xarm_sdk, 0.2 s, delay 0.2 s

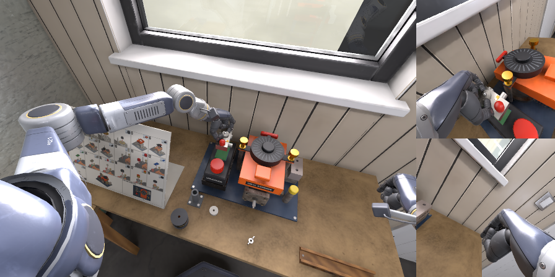R 483 -365 188, 41 -6 -91, 91 -10 41, 0, tips 21 44 80, 17 48 125, 6 44 74, -10 40 66, -22 38 60. L 560 113 165, -12 -28 -95, -88 48 -3, 10, tips 19 -30 106, 17 -64 108, 6 -45 62, -10 -43 56, -22 -42 51. Base. Camera 107 24 689, 61 21 -76, 32 -95 0
right.set_servo_cartesian([483.5, -364.7, 188.3, 155.7, 0.9, 83.3])
right.set_gripper_position(0)
right.move_thumb(21.1, 43.8, 80.4)
right.move_index(17.2, 47.8, 124.5)
right.move_middle(6.1, 43.5, 74.3)
right.move_ring(-10.0, 40.0, 65.8)
right.move_little(-21.9, 38.4, 59.8)
left.set_servo_cartesian([559.8, 113.4, 165.1, -178.1, -17.7, -119.3])
left.set_gripper_position(90)
left.move_thumb(18.7, -29.8, 106.1)
left.move_index(17.4, -64.5, 108.5)
left.move_middle(6.4, -45.5, 62.3)
left.move_ring(-10.0, -43.2, 55.9)
left.move_little(-21.9, -42.2, 50.6)
base.move(0.0, 0.0, 0.0)

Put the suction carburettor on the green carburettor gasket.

right.set_servo_cartesian([483.5, -364.6, 188.3, 155.8, 0.9, 83.3])
right.move_thumb(20.8, 44.1, 80.2)
right.move_index(16.6, 48.5, 125.0)
right.move_middle(6.0, 43.6, 74.9)
right.move_ring(-10.0, 40.0, 65.7)
right.move_little(-21.8, 38.4, 59.7)
left.set_servo_cartesian([559.9, 113.4, 157.6, -178.1, -17.7, -119.3])
left.set_gripper_position(0)
left.move_thumb(19.8, -40.8, 101.2)
left.move_index(19.0, -54.8, 103.6)
left.move_middle(6.4, -45.5, 62.2)
left.move_ring(-10.2, -43.0, 56.0)
left.move_little(-21.3, -41.7, 51.0)
base.move(0.1, 0.0, 0.0)
